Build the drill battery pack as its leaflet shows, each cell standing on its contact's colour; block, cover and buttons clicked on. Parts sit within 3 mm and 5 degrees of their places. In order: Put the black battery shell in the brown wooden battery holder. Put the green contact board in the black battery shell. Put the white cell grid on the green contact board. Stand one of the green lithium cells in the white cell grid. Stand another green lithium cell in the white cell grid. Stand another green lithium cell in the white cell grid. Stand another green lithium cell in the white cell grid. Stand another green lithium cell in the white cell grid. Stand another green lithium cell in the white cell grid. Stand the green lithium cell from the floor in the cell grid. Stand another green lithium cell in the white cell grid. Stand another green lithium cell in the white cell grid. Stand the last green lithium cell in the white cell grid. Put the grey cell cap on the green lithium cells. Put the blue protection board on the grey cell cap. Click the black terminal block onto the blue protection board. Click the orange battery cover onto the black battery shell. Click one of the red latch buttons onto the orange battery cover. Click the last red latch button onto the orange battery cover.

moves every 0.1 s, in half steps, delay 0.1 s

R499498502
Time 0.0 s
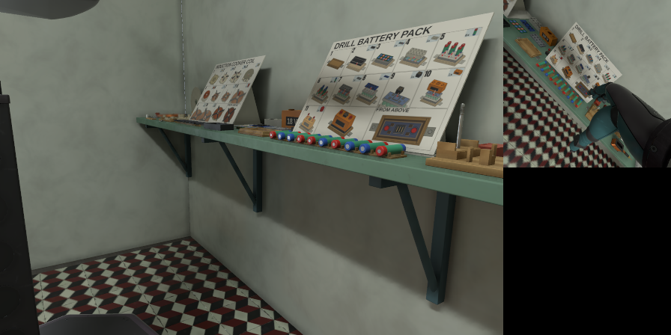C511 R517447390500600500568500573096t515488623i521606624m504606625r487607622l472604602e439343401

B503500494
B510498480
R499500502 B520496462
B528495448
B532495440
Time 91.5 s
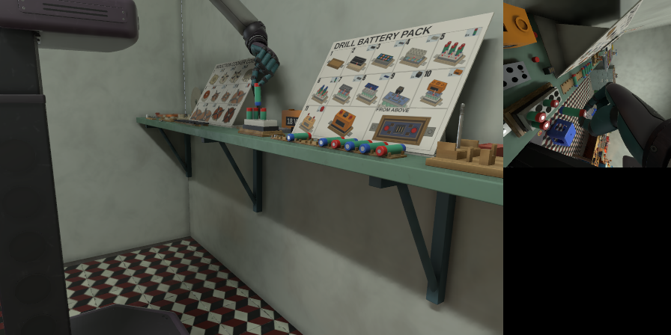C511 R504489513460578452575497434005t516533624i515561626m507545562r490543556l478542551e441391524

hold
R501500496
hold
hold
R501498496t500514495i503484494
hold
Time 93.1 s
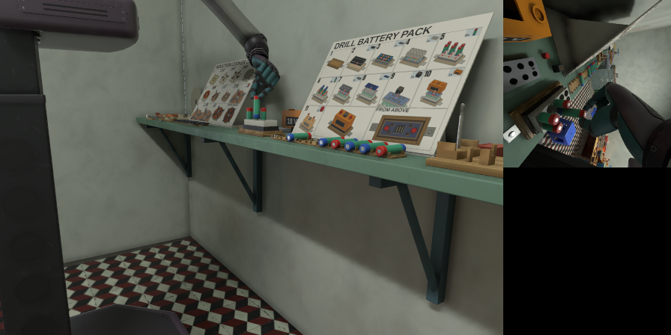C511 R504499513458576451575498434005t516532624i516560625m507545562r490543556l478542551e444397526

hold
hold
R501498496
R504498495
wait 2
R500502497
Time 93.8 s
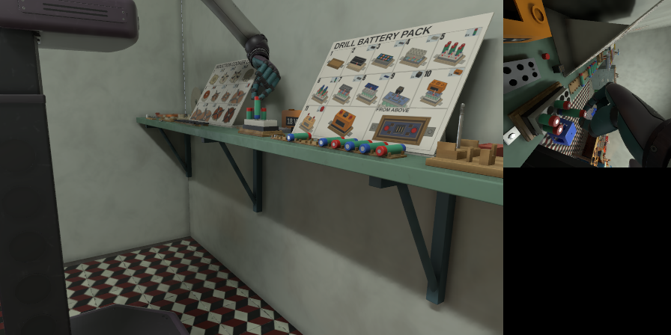C511 R504499512458576451575498434005t516532624i516560625m507545562r490543556l478542551e445398526

R500504497
R500508497
R500508497
R498510499498500499500
R496510499496500495500
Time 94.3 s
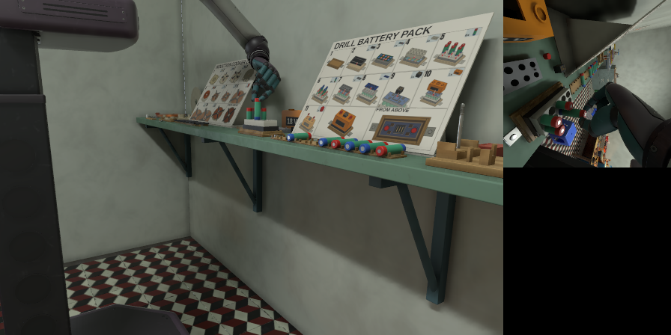C511 R504500512458576451575498434005t515532624i516560625m507545562r490543556l478542551e445399526

R494508501
R496504499498500496500
hold
hold
hold
R500508497
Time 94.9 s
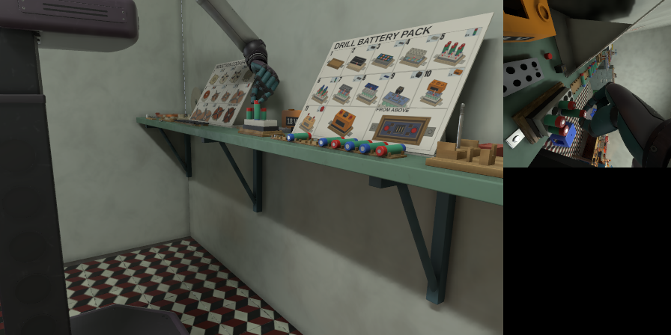C511 R504502512460577450575495434005t515532624i516560625m507545562r490543556l478542551e444401527

R500518497
R500526497
R500528497t501511497i501489496
Rt500504499i500496499
R500510497t500499500i500501500
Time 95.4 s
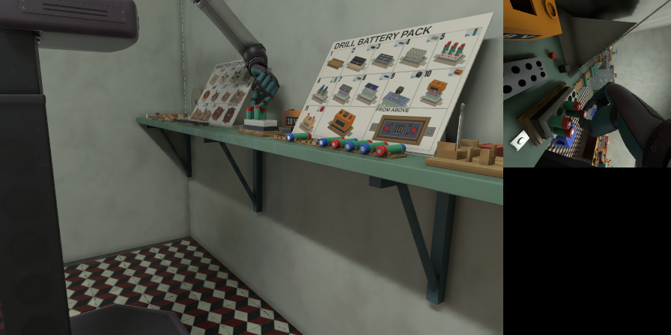C511 R504506512460577449575495434005t515532624i516560625m507545562r490543556l478542551e445404528

Rt500497500i500503500
Rt500496500i500504500
hold
Ri500503500m500500502r500499502l500499501
Rm500498507r500497503l501497503
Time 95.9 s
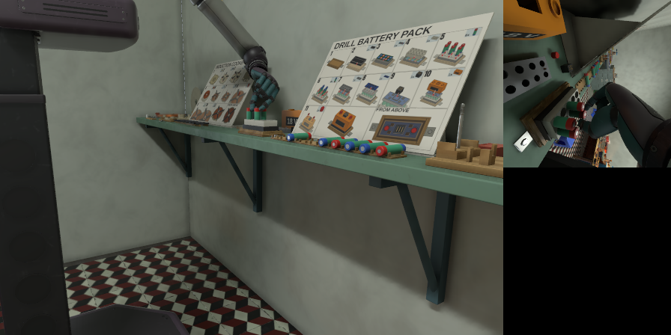C511 R504507512460577449575495434012t515528624i516564625m507545562r490543556l478542551e445405528

Rm500499509r500498506l501498505
Rr500499504l501499503
Rr500500503l500500502
Ri499500500m500500502r500500502l500500502
Rm499500502r500500502
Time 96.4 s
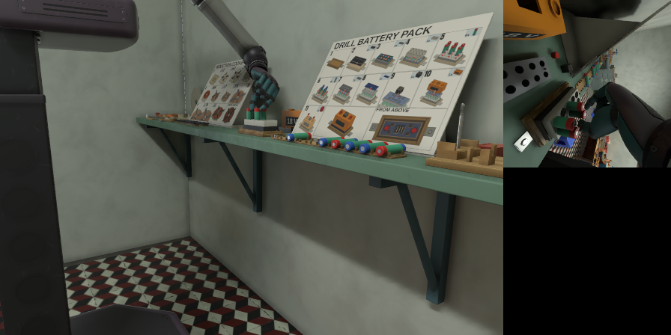C511 R504507512460577449575495434013t515527624i516566625m507544572r490540562l478539556e445405528

Rm499500502r500500502
Rm500500502r500500502l501500502
R498484499r500500502
R498462499r500500502
R507452478510502497500l500500501
R520464440528504493500
R534482403544508488500
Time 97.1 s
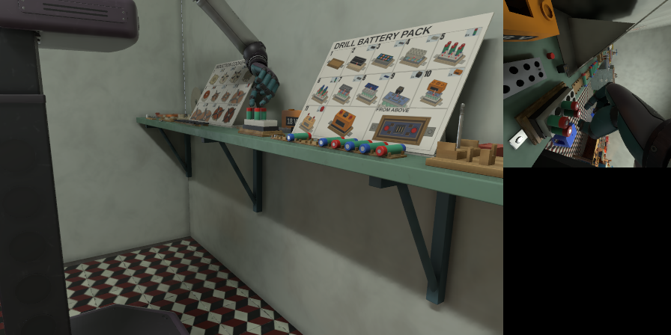C511 R504503512460577451575496434013t515527624i515567625m507543574r490540566l479539559e444401527

R541492380555510484500
R542498371559510479500
R544500370559512475500
R542506369557514468500
R541510370553516463500
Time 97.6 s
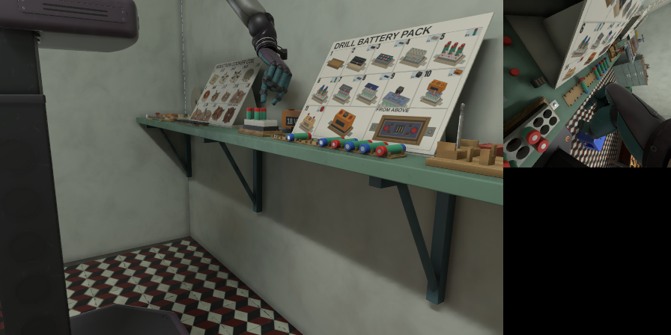C511 R513502490468594486570513430013t515527624i515567625m507543574r490540566l479539559e451380514

R540514372550518457500
R540516375548518453500
R539520376543520450500
R537524378538520446500e599520382
R536528379534522443500e599548392
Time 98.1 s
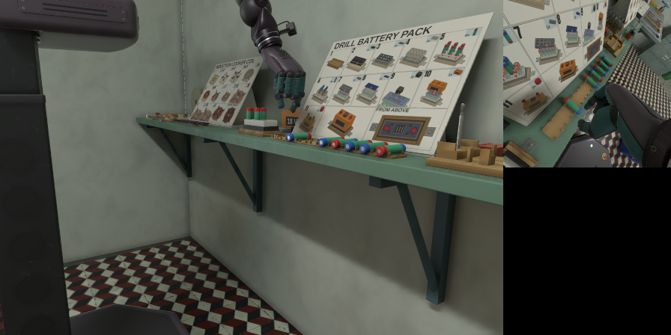C511 R523505464499597524566519428013t515527624i515567625m507543574r490540566l479539559e469372491

R534532383529522442500e598576404
R534536385525524441500e595602414
R533540387520524440500e589624422
R531540396516524442500
R526538409513520447500
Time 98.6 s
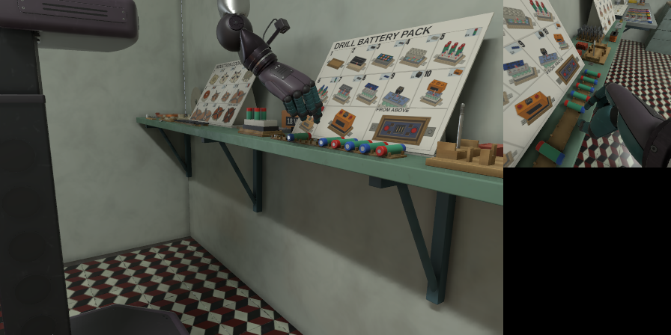C511 R532512439543581539559507420013t515527624i515567625m507543574r490540566l479539559e489388470

R518528433507516460500
R508518463
R502506487
hold
hold
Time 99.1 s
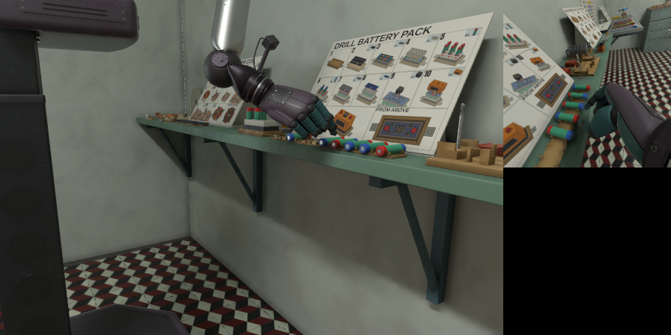C511 R537516426566565538551498414013t515527624i515567625m507543574r490540566l479539559e497405460

R499500502501500498500
hold
hold
R508512506
R520526513
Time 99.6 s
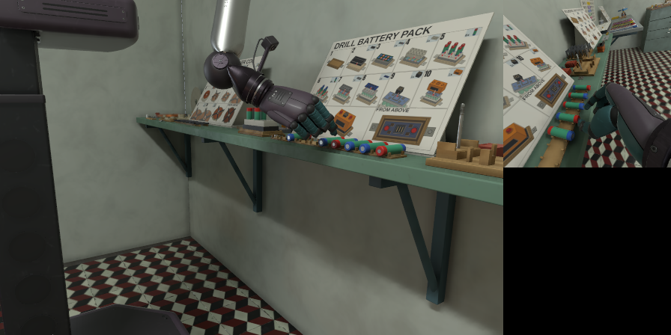C511 R537517426567564538551498414013t515527624i515567625m507543574r490540566l479539559e497406460

R527536518
R527536518
R518524513
hold
hold
